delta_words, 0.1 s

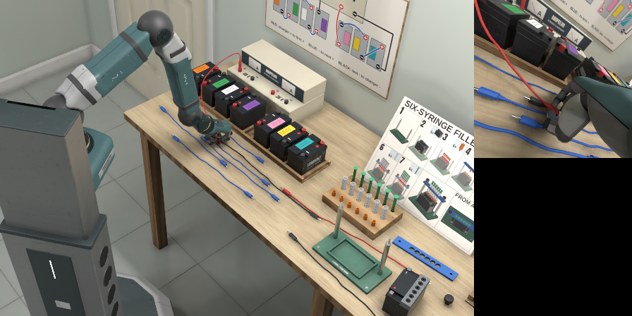R -38 1448 1622, -4 99 15, 90 -3 43, 0, tips 18 35 106, 19 57 107, 7 43 66. Base. Camera 2226, 1 68 73, 100 -2 0

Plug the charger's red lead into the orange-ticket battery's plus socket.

R right 1 down 2 near 1 tipnear 5 ccw 7 tipright 3 open 1t501505498i501494497m500500498 B500500500
